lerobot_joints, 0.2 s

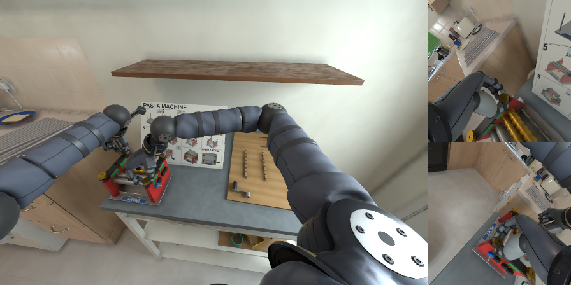R joints 91 36 -90 108 83 -55 14, 503 -16 139, 0 0 -100, 50 87 0, 15, tips 8 31 124, 24 59 125, 7 62 125, -10 40 59, -21 40 53. L joints 89 1 -86 51 50 -87 81, 711 26 139, 0 1 -100, -86 -51 0, 15, tips 19 -29 124, 25 -62 126, 5 -56 124, -9 -40 59, -21 -40 54. Torso joints 685. Base. Head -33 39. Camera 121 -46 548, 65 -43 -63, -55 -84 0
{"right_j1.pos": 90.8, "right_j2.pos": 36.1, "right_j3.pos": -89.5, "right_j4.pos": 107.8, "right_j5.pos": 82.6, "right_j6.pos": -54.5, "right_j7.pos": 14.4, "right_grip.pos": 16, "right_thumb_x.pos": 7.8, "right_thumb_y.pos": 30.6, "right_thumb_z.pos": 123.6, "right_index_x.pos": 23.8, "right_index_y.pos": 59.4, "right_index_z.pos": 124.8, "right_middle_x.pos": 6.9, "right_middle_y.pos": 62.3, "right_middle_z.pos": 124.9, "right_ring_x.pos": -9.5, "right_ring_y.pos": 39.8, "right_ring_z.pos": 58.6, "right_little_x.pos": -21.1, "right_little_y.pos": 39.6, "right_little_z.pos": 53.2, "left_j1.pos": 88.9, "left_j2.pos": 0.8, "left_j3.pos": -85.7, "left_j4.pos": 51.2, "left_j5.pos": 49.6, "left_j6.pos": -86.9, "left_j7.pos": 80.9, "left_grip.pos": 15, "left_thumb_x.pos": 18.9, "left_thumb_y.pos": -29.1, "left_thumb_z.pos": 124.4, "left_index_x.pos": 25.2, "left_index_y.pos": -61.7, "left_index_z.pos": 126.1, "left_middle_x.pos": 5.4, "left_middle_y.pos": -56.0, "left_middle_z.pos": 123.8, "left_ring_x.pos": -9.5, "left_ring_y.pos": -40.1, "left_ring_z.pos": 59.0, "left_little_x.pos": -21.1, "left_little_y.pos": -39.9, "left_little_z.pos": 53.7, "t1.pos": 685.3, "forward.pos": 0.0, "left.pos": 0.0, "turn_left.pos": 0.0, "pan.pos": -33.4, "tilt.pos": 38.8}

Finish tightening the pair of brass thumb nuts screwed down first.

{"right_j1.pos": 91.0, "right_j2.pos": 36.3, "right_j3.pos": -89.8, "right_j4.pos": 108.6, "right_j5.pos": 80.2, "right_j6.pos": -54.6, "right_j7.pos": 18.4, "right_grip.pos": 0, "right_thumb_x.pos": 20.7, "right_thumb_y.pos": 60.5, "right_thumb_z.pos": 111.7, "right_index_x.pos": 21.0, "right_index_y.pos": 47.3, "right_index_z.pos": 120.1, "right_middle_x.pos": 5.8, "right_middle_y.pos": 48.3, "right_middle_z.pos": 118.8, "right_ring_x.pos": -9.6, "right_ring_y.pos": 40.4, "right_ring_z.pos": 57.5, "right_little_x.pos": -21.0, "right_little_y.pos": 40.6, "right_little_z.pos": 51.4, "left_j1.pos": 88.8, "left_j2.pos": 1.6, "left_j3.pos": -85.2, "left_j4.pos": 52.1, "left_j5.pos": 50.0, "left_j6.pos": -85.2, "left_j7.pos": 78.0, "left_grip.pos": 0, "left_thumb_x.pos": 17.4, "left_thumb_y.pos": -59.7, "left_thumb_z.pos": 112.2, "left_index_x.pos": 21.1, "left_index_y.pos": -42.4, "left_index_z.pos": 118.6, "left_middle_x.pos": 5.4, "left_middle_y.pos": -47.3, "left_middle_z.pos": 119.1, "left_ring_x.pos": -9.5, "left_ring_y.pos": -41.0, "left_ring_z.pos": 56.9, "left_little_x.pos": -21.1, "left_little_y.pos": -40.9, "left_little_z.pos": 51.9, "t1.pos": 685.1, "forward.pos": 0.0, "left.pos": 0.0, "turn_left.pos": 0.0, "pan.pos": -33.2, "tilt.pos": 38.8}
